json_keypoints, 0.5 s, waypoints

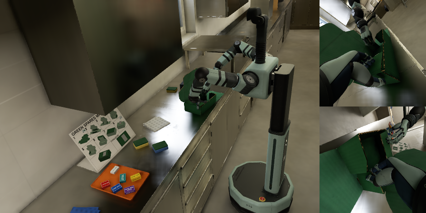R 516 -57 953, 32 1 -95, -1 100 1, 0, tips 14 34 103, 17 44 105, 4 42 104, -11 39 101. L 458 162 979, 9 -23 -97, -38 89 -25, 56, tips 12 -5 105, 18 -73 106, 3 -74 105, -10 -73 102. Base. Camera -450 1673 1975, 57 -66 -48, -80 -59 -14
{"right": {"points": [478.1, -57.8, 1066.4, 516.2, -66.5, 952.5, 516.0, -46.5, 952.7], "thumb": [13.6, 33.9, 103.3], "index": [17.4, 43.6, 105.5], "middle": [4.0, 42.2, 103.8], "ring": [-10.8, 39.3, 101.1]}, "left": {"points": [447.3, 189.5, 1094.9, 443.6, 196.1, 969.2, 472.3, 127.9, 988.0], "thumb": [12.5, -4.8, 104.7], "index": [17.9, -73.2, 105.6], "middle": [3.1, -74.3, 105.1], "ring": [-10.1, -73.1, 102.2]}, "base": [0.0, 0.0, 0.000]}

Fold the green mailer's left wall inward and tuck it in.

{"right": {"points": [478.3, -58.4, 1063.3, 515.3, -67.3, 949.0, 515.1, -47.3, 949.2], "thumb": [17.8, 68.0, 81.3], "index": [15.4, 19.1, 91.3], "middle": [4.2, 37.0, 101.2], "ring": [-9.2, 34.4, 98.6]}, "left": {"points": [467.7, 193.8, 1088.2, 466.7, 177.7, 967.1, 469.2, 134.0, 981.6], "thumb": [13.5, -30.4, 100.7], "index": [17.8, -57.5, 103.6], "middle": [3.2, -63.7, 103.8], "ring": [-10.1, -70.4, 102.2]}}
